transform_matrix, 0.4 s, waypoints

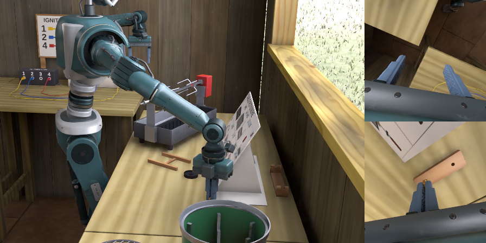R 292 -686 53, 0 0 -100, 71 -70 0, 4. L 304 370 264, 0 0 -100, -99 17 0, 76. Base. Camera -183 -1883 705, 29 91 -31, 96 -29 2
right matrix: 0.700 0.714 -0.002 0.292 0.714 -0.700 0.000 -0.686 -0.001 -0.001 -1.000 0.053; gripper: 0.004
left matrix: -0.168 -0.986 -0.003 0.304 -0.986 0.168 0.002 0.370 -0.002 0.003 -1.000 0.264; gripper: 0.076
base: 0.000 0.000 0.000

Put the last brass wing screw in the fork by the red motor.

right matrix: 0.437 0.899 -0.001 0.313 0.899 -0.437 -0.006 -0.604 -0.006 0.002 -1.000 0.191; gripper: 0.000
left matrix: -0.168 -0.986 -0.003 0.303 -0.986 0.168 0.002 0.370 -0.001 0.003 -1.000 0.264
